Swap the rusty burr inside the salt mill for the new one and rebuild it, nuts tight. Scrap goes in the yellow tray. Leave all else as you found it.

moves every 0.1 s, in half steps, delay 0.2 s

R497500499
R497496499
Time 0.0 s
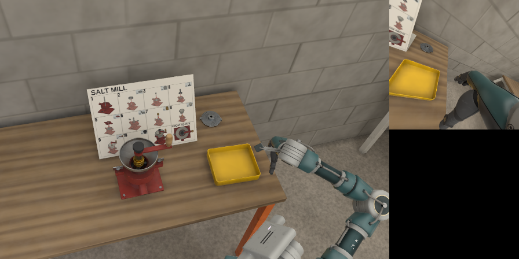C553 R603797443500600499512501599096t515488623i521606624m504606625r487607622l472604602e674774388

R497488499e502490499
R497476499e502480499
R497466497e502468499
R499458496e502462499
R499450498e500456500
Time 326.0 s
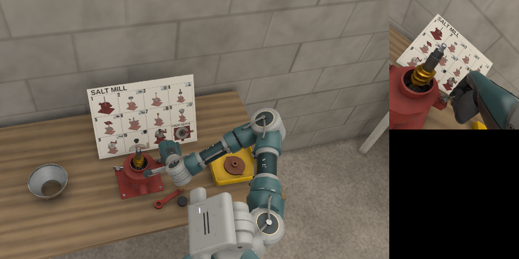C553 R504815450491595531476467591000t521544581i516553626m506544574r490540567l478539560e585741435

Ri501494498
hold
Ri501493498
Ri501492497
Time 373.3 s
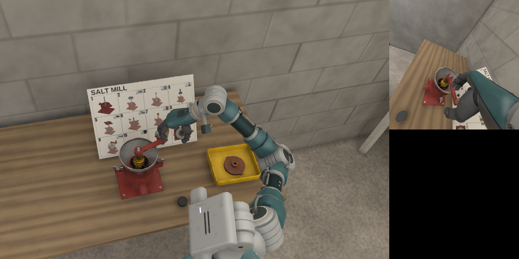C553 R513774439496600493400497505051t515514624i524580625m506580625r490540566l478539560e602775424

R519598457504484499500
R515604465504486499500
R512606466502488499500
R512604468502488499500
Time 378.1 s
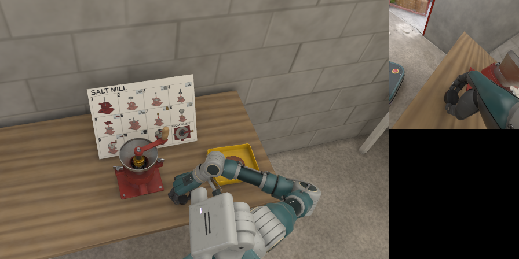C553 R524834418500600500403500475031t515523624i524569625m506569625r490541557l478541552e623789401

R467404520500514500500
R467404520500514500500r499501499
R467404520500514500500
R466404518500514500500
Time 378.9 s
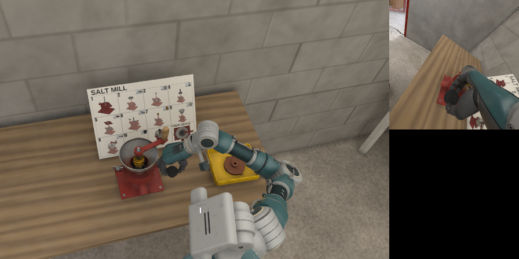C553 R512797426500600500400500492031t515523624i524569625m506569625r490542556l478542551e606786417

R432442543500528500500
R424460550502532499500
R424480550503530501500
R431496545503528501500
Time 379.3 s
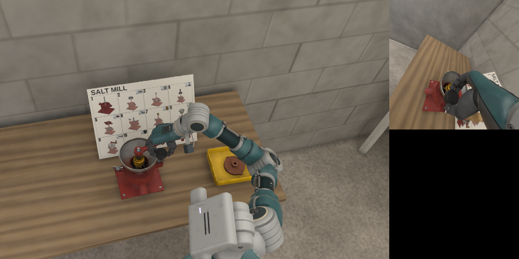C553 R498780435500600499401500512031t515523624i524569625m506569625r490542556l478542551e584780427

R446504534501522502500
R463506521501516502500
R481506511503510501500
R493502505
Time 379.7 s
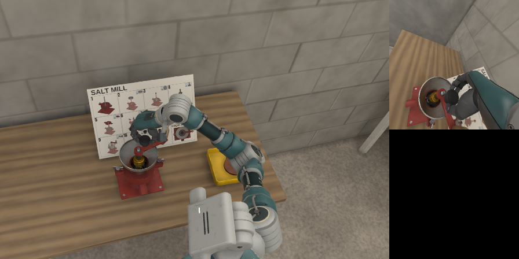C553 R485779444500600499405500530031t515523624i524569625m506569625r490542556l478542551e574779429

hold
hold
R499500496
Rt500516496m501492498r500501500
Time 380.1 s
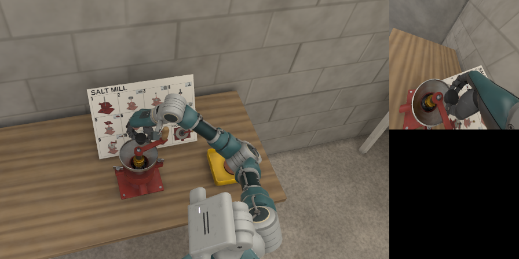C553 R483780446500600500406499533031t515523624i524569625m506569625r490542556l478542551e573779429

hold
hold
R495500487498500501500
R491502475496500499500
R490502472
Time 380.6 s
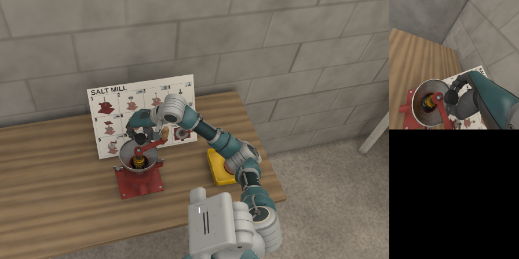C553 R483780446500600500405499533032t515523624i524569625m507570626r490543556l478542551e573779428

R492500477
hold
R500500494
hold
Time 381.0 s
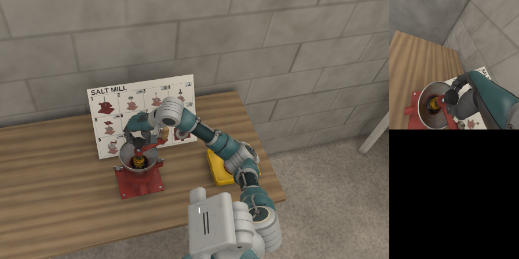C553 R481781441500600498405500533032t515523624i524569625m507570626r490543556l478542551e571780428

hold
R499498498t502516496
hold
hold
hold
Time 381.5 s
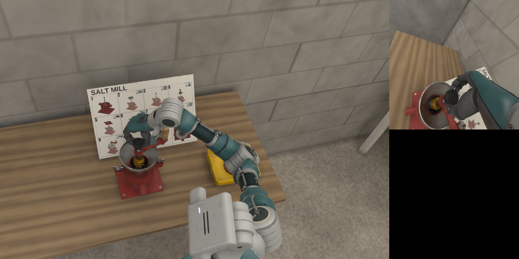C553 R481781441500600498405500533032t515523624i524569625m507570626r490543556l478542551e571780428

R501506496
R501514496503500501500
R501518496504500501500
R501516496
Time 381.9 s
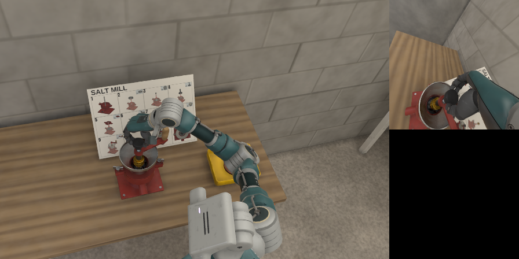C553 R481781441500600498405500533032t515523624i524569625m507570626r490543556l478542551e571780428

R499510496
R499506498
hold
hold
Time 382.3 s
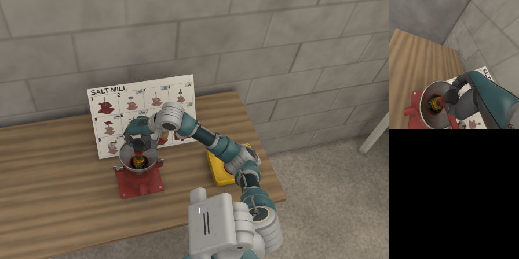C553 R482784441499600501405499533032t515522624i524569625m507569625r490543556l478542551e573782427

hold
R499504498
R501502496
hold
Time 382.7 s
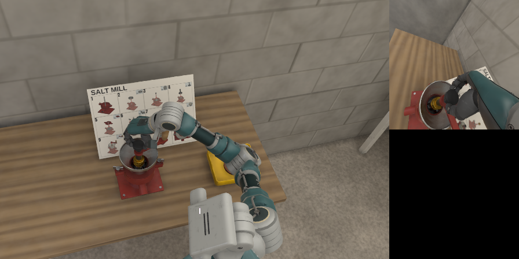C553 R482784441499600500405499533032t515522624i524569625m507569625r490543556l478542551e573782427

R502504495
R503504497
R502504499
R501504502
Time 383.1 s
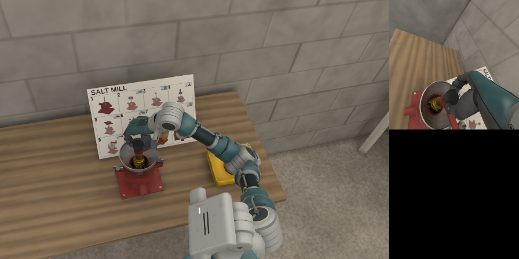C553 R482784441499600500405499533032t515522624i524569625m507569625r490543556l478542551e573782427

hold
R497502499
R497498497
R496496495
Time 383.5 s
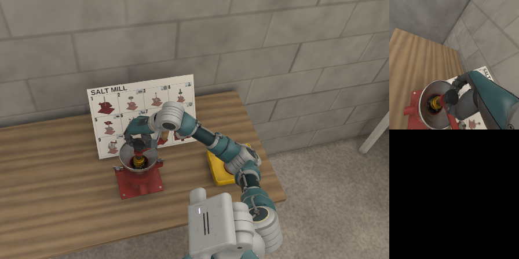C553 R482784441499600500405499533032t515522624i524569625m507570625r490543556l478542551e573782427

R497498492
R497498492
Rt502517496m499492497
R500498494
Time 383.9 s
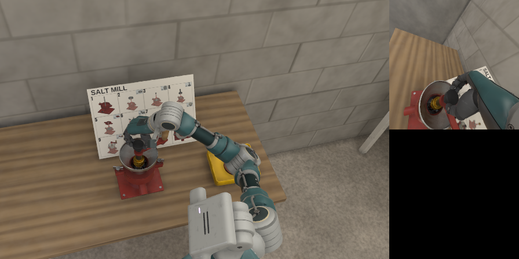C553 R481784441499600500406499533032t515522624i524569625m507569625r490543556l478542551e572782427

R502498493
R504500494
R501502497
R500502500
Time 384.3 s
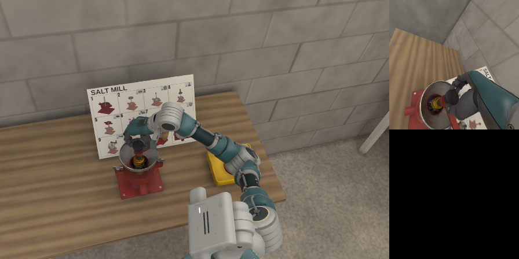C553 R481784441499600500405499533032t515522624i524569625m506569625r490543556l478542551e573782427

R500506500
R499506498
hold
hold
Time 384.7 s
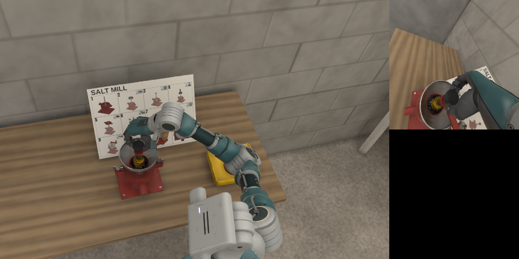C553 R482785441499600500405499533032t516522624i524569625m506569625r490543556l478542551e573782427

hold
R501500496
hold
hold
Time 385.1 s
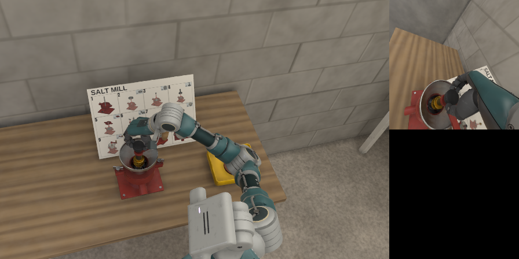C553 R482785441499600500405499533032t516522624i524569625m506569625r490543556l478542551e573782427

hold
R501498496500514500500
R499498496500528500500
R499498496500534500500
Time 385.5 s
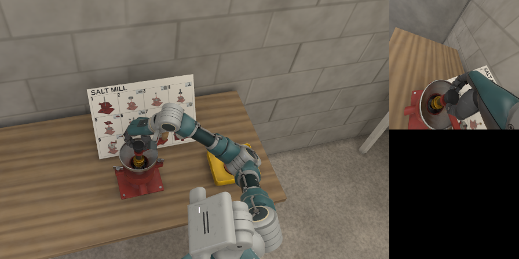C553 R482786441499600500407499536031t515523624i524569625m506570625r490543556l478542551e573782427

R501498496500534500500
R501498496500536500500
R499496496499540498500
R499498496499562498500
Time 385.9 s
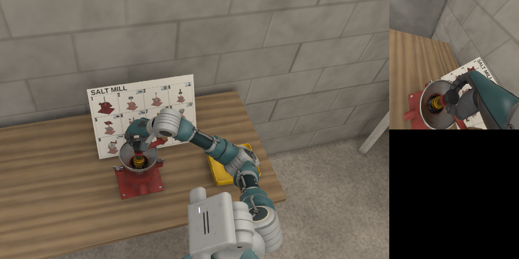C553 R482786441499600500416500555031t515523624i524569625m506570625r490543556l478542551e572783427

R501498496500584500500
R501498496500586500500e446490498
R498496494500576500500e463458515
R498496494500570500500e489400540
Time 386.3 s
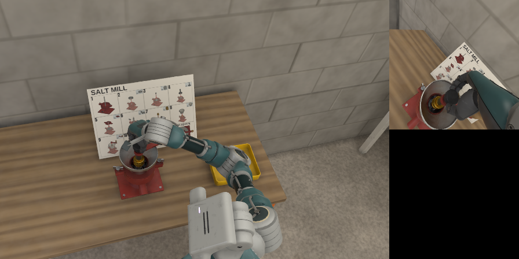C553 R482786441499600499451501587031t515523624i524569625m506570625r490543556l478542551e564783426

R498498494500570500500e496356548
R501498496499572498500t505517496i498490498m500489497e485338537
R501498496499576498500e465346516
R501498496497588499500
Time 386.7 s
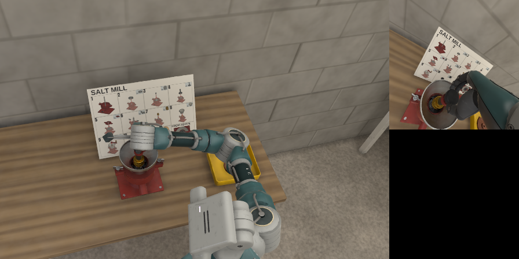C553 R481786441499600500499500600031t514524624i524570625m506571625r490543556l478542551e560766432

R501498497498590501500t502511497i499492498m500493498e442380484
R499496498500562500500t500503499i500497499m500498499e461418484
R499496496500522500500t499499500i500501500m500501500e486452490
R499496496498480501500t499499500m500502500e511456496
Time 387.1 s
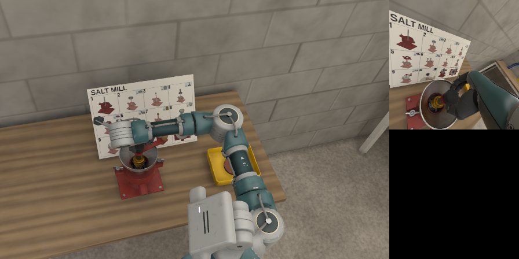C553 R482786441500600500557500582032t516523624i524570625m506571625r490543556l478542551e549734432

R501496496500452500500t500498500i500502500m500502500e533440497
R501498496500442500500t500498500i500502500m500502500e542448498
R501498496500436500500t500495500i500506500m500505500r500499502l500499501
R499500498498416501500m500504500r500498503l501498503
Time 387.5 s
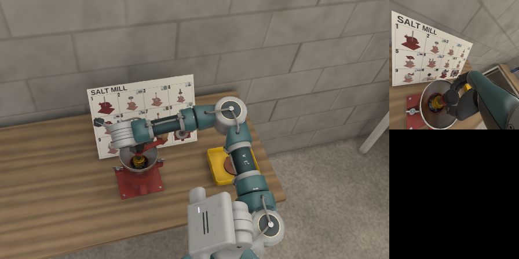C553 R482785441500600500539500592037t515521624i524573626m506573626r490543556l478542551e552726431

R500500500500396500500i500503500r501497504l501498506
R502498499501386502500r500499506
R501498496501386502500
R499498496501392502500r500500504l500500502e591524500
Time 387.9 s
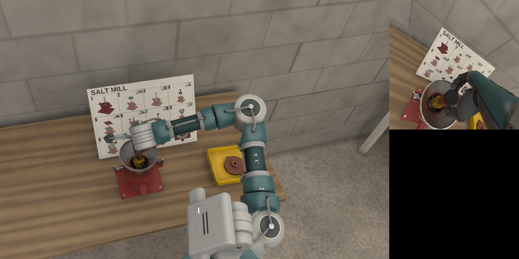C553 R482786441501600499467501594045t515517624i524578626m506577626r490540561l479540556e572725434

R499498498501398502500l500500502
R499498498501406502500r500500502
R500498500501414502500
R500498500499418503500
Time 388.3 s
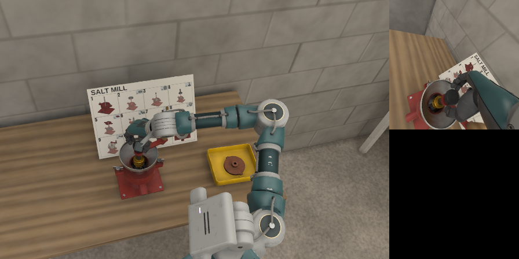C553 R482786441501600500412501547046t515517624i524578626m506577626r490540565l478540559e586730433

R500500500499418503500
R499500498501418502500e484546508
R499498498500414500500
R499500498500402500500e441564512
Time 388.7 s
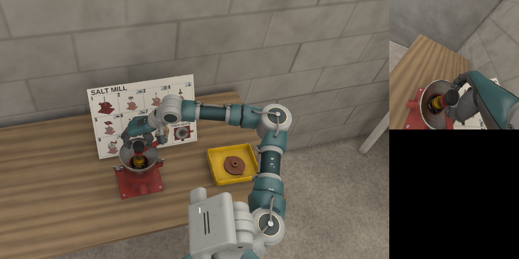C553 R482785441500600500400500498046t515517624i524578626m506578626r490541566l478540559e588734434

R499500498500390500500
R499502496500384500500
R499498496500384500500t500503501i500495500m500495500e389502496
R500500494502384499500t500504501i500494500m500494500
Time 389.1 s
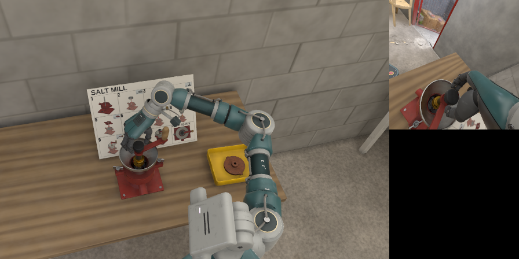C553 R482785441500600499434499425046t515517624i524578626m506578626r490541566l478540559e572746436

R501498496502398499500t500505500i500494500m500494500
R501498496501436497500t500505500i500494500m500494500
R501498497501474497500t500501500i500494500m500494500
Ri500497500m500494500
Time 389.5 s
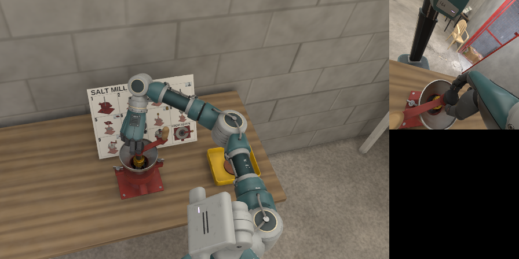C553 R481786441499600499492498400036t515520625i524571626m506571626r490541566l478540559e555746434

Rt500505499i499497499m500498499
Rt500513497i499495498m500496497r500500498l501500499
R500500500502500499500t501519496i499492498m500493497r500500497l501500497
R501498497502506499500t501515497
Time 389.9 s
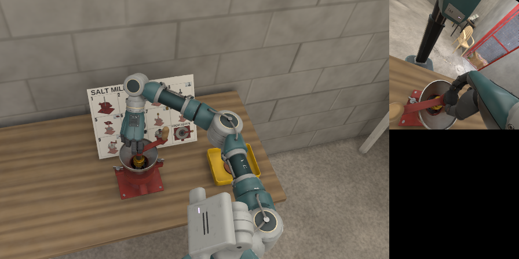C553 R481785441500600499498499400033t515520625i524569626m506568626r490541566l478540559e552745433

R501498496502528499500r500500497
R501498497500550500500t501514497i499491498m500492497r500500497l500500498
R501498497500560500500t502517496m500491497l500500498
R501500497500566500500t502519495i498490497r500500497l500501498e567500509
